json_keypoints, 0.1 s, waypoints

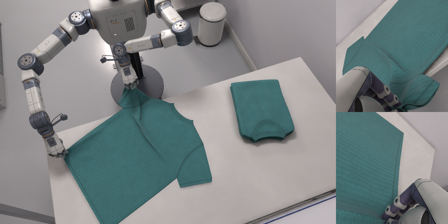R 667 -488 52, 0 0 -100, 99 11 0, 0, tips 13 42 124, 22 51 126, 4 53 126, -12 47 122, -27 49 109. L 438 -74 108, 0 0 -100, -100 3 0, 0, tips 16 -36 124, 22 -50 125, 3 -45 124, -12 -47 122, -27 -49 109. Base. Camera 1278 -85 1333, -45 12 -89, 32 95 -4
{"right": {"points": [667.7, -488.0, 172.2, 657.5, -489.2, 52.2, 677.3, -486.9, 52.1], "thumb": [13.3, 41.9, 124.2], "index": [22.3, 51.4, 126.0], "middle": [4.4, 52.6, 125.9], "ring": [-12.4, 47.2, 122.0], "little": [-27.2, 49.1, 109.2]}, "left": {"points": [437.5, -73.8, 227.7, 427.5, -73.3, 107.7, 447.5, -74.0, 107.7], "thumb": [16.3, -36.4, 123.8], "index": [21.6, -49.7, 125.5], "middle": [2.8, -45.2, 124.3], "ring": [-12.4, -46.8, 122.0], "little": [-27.3, -48.6, 109.5]}, "base": [0.0, 0.0, 0.000]}

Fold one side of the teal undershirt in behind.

{"right": {"points": [643.2, -497.8, 172.8, 632.8, -498.6, 52.9, 652.7, -496.4, 52.8], "thumb": [20.4, 79.5, 102.7], "index": [18.2, 27.5, 114.0], "middle": [4.9, 40.4, 119.7], "ring": [-12.4, 47.6, 122.0], "little": [-27.5, 49.4, 109.2]}, "left": {"points": [429.4, -73.8, 227.6, 419.4, -73.3, 107.6, 439.4, -74.2, 107.6], "thumb": [20.2, -72.9, 104.0], "index": [17.8, -27.1, 114.2], "middle": [5.5, -36.6, 118.9], "little": [-28.0, -49.5, 109.4]}, "base": [0.1, 0.0, 0.000]}
